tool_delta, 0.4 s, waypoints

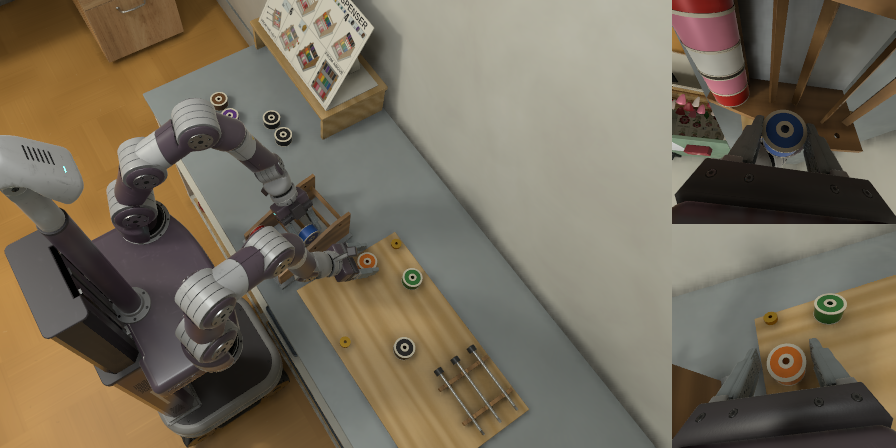R 124 1494 612, 76 56 33, 40 0 -92, 69. L -43 1417 657, 42 81 -41, 77 -8 63, 55. Base. Camera 1548, 2 90 43, 100 -2 0

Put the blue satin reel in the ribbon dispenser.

R477499513500500500500 L520497533500499500491 B500499500
